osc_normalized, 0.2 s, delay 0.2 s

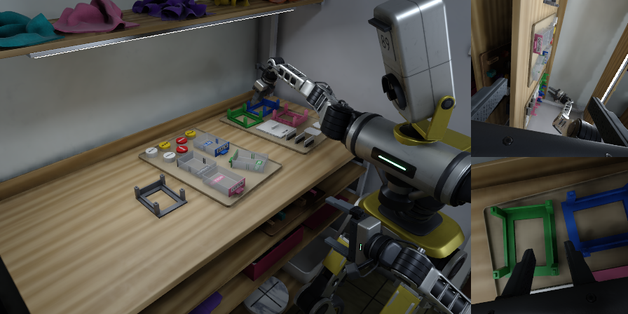R -118 -830 100, 12 -42 -90, -97 -25 -1, 40. L 266 -28 146, 0 -99 -17, 0 -17 99, 110. Base. Camera 831 368 738, -48 -70 -53, -82 57 1

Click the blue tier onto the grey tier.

[-0.061, 0.001, 0.001, 0.013, 0.007, 0.003, 0.28, 0.000, 0.000, 0.000, 0.000, 0.000, 0.000, -1.00, 0.000, 0.000, 0.000]
